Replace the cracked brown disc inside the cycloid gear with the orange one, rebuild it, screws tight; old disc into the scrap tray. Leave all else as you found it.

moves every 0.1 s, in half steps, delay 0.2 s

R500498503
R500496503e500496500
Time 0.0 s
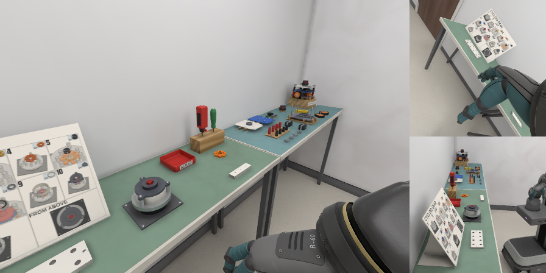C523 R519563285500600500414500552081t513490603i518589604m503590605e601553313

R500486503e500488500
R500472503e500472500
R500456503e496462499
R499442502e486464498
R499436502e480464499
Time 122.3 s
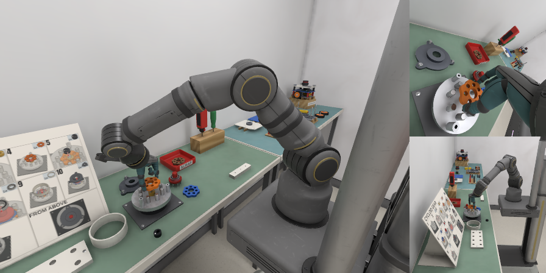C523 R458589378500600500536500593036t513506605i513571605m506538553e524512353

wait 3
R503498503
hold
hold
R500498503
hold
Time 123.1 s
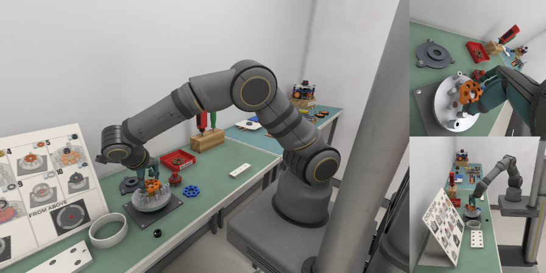C523 R458590378500600500536500593036t513506605i513571605m506538553e524512353

hold
R502500501500502500500
R503502500
R503508500
R502514501
R500518503
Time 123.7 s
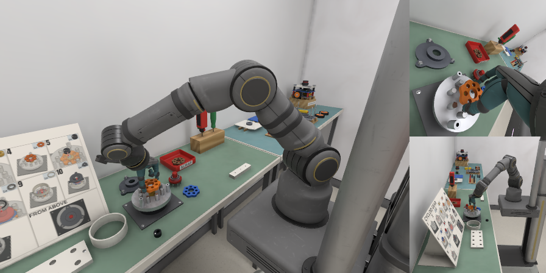C523 R459590378500600500537500593036t513506605i513571605m506538553e524513353

R500520503
R502522501
R502522501
hold
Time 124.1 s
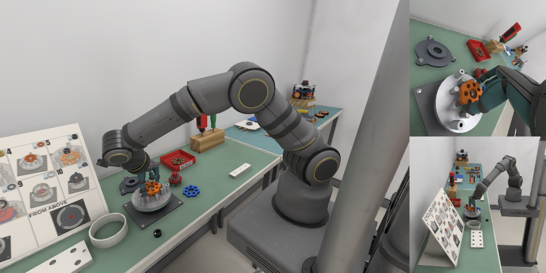C523 R458593378500600500537500593036t513506605i513571605m506538553e523513353

hold
hold
hold
R502506501
R502510501
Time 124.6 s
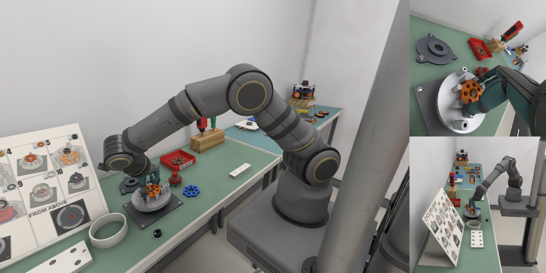C523 R459595378500600500537500593036t513506605i513571605m506538553e522514353

R502512501
Rt500509500i500491500
Rt500503500i500497500
Rt500499500i500501500
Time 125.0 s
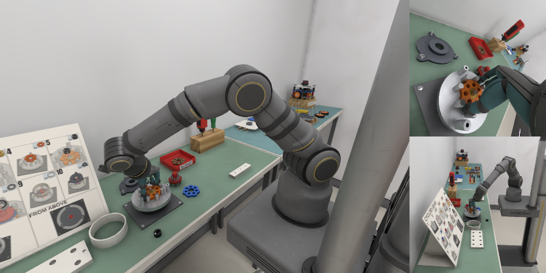C523 R459597378500600500537500593036t513506605i513571605m506538553e522515353

Rt500499500i500501500
Rt500498500i500502500
Rt500498500
Rt499494500i500506500m500500501
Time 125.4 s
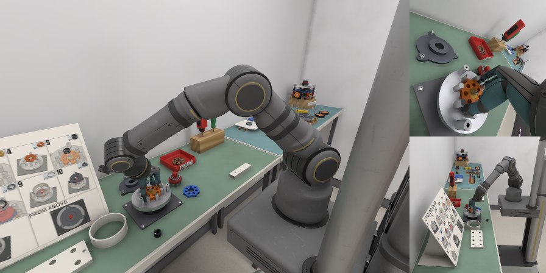C523 R459597378500600500537500593039t513504605i513573605m506538553e522515353

Rt499494500m500499505
Rm500500505
Rt500497500m500500505
R500496503t500499500m500500505
R500482503t500501500
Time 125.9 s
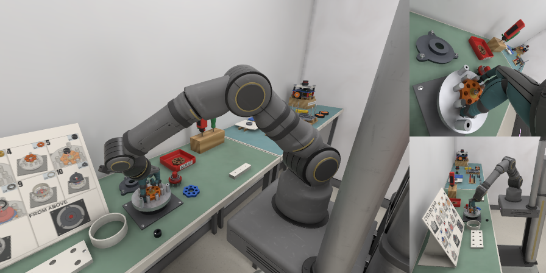C523 R459597378500600500537500593047t513498605i512578605m506537557e522515353

R502464501t500502500i500499500m500500503
R501448498500494500500t500502500i500497500
R504440493500488500500t500506501i501492501m500500499
R509444477498476499500t500504500i500498500m499500500
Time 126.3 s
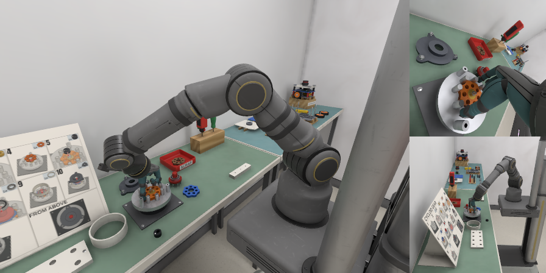C523 R459594378500600500537500593046t513498605i512578605m506537562e523513353

R515452460500466500500i500497500
R521466444500458500500t500502499m500500501
R523482436500456500500t500502500i500496500
R524496431500458500500t500503500i500497500
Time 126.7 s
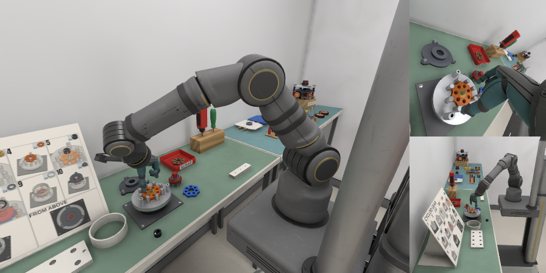C523 R460585373500600500523500597040t513503605i513573606m505537562e531507352

R524506431500460500500t500504500i500496500
R523516433500462500500
R522524434498464499500t500504500i500496500
R518538442498466499500t500504500i500496500
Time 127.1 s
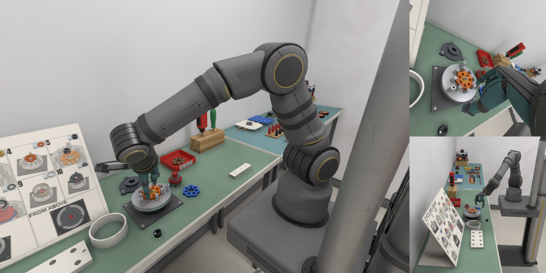C523 R464584362500600500498500600034t513506605i513569606m505537562e537503351

R516548451500468500500t500504500i500495500
R514558462500470500500t500504500
R511564472500472500500t500504500i500496500
R507564485498474499500t500504500
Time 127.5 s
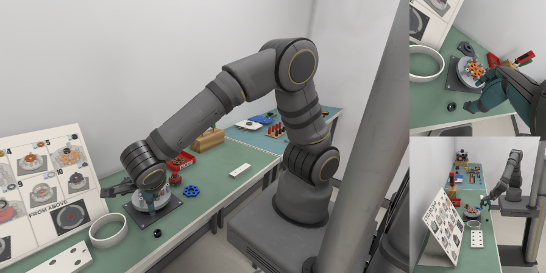C523 R467591352500600500478500598027t513511605i513564606m505537562e539503348

R504560493498478499500t500504500
R501538498t500505500
R502520501499492502500i500495499m500500499
R502504501499498502500t500502500i500499500m500499500
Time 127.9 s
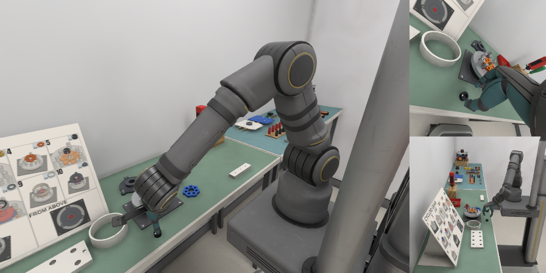C523 R468601349501600500464500593021t513515605i513561606m505537562e536505347

hold
Ri500502500m500500501
hold
R500504503
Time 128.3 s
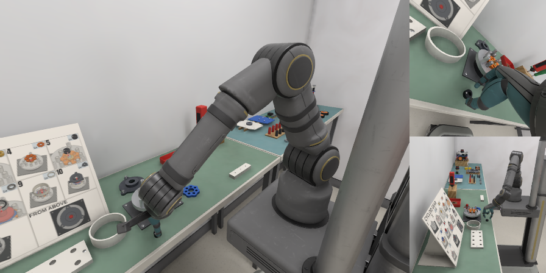C523 R468603348500600500462500593018t513518605i513560605m505536563e536505347

R499512504
R499520504
R499524504
R500524503
R500516503
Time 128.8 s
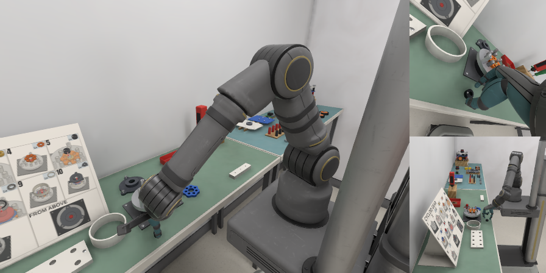C523 R468605349500600500463500593018t513518605i513561605m505537563e535506346

R500508503
hold
hold
Rt500503500i500498500
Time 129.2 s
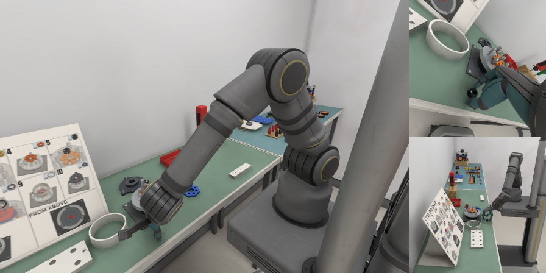C523 R468608349500600500463500593018t513518605i513561605m505537563e534507345

Rt500505500i500496500
Rt500505500
Rt500505500i500496500
Rt500504500i500496500
Rt500504500i500496500
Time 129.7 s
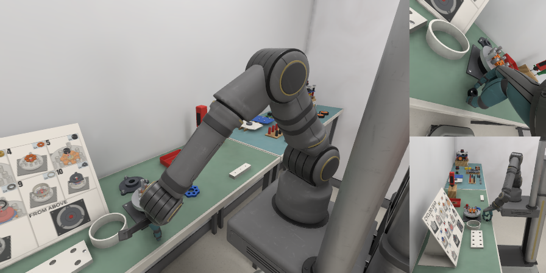C523 R468608349500600500463500593012t513522605i513557605m505537563e534507345

Rt500501500i500499500
Rt500505499i501496499m500500499
Rt500509497i501492497m500500497
Rt500511497i501490497
R502498501m500500497
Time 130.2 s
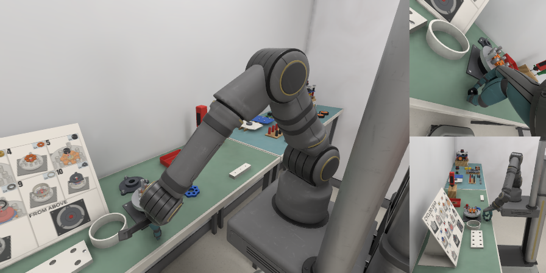C523 R468608349500600500463500593008t513525605i513555605m505537562e534507345

R502484501t501510497i501490497m500500497
R500464503
R498434509m500500497
R493412518
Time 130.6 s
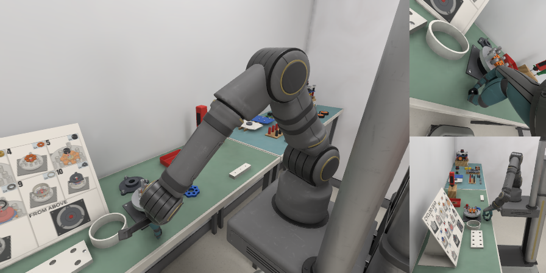C523 R468606349500600500462500593007t513526604i513554605m506537558e535506346

R483402538500502500500
R474408562m500500498
R464428588
R460452605
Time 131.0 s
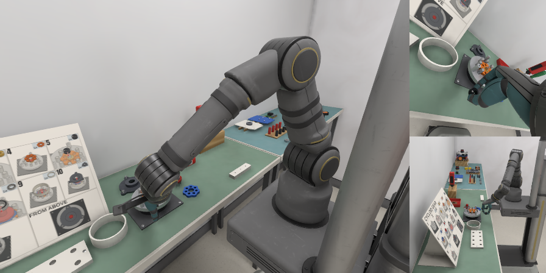C523 R465591354500600500463500593007t513526604i513554605m506537556e541502351

R462480609m500501498
R467502603
R478520576
R488526548
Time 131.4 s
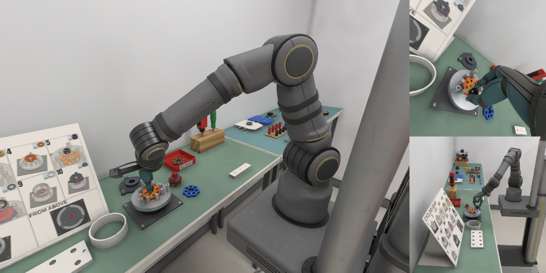C523 R459586371501600500463501593007t513526604i513554605m506538553e540501355

R495520522
hold
R500504503
hold
